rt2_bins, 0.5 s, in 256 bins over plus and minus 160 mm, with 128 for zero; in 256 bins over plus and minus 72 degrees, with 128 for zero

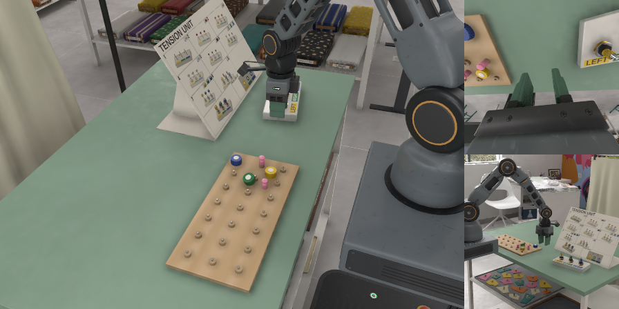R 430 -219 103, 0 0 -100, 16 -99 0, 36. Base. Camera 153 664 701, 33 -70 -63, -92 -40 -4

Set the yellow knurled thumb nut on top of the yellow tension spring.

0 109 216 117 128 128 125 157 128 128 128
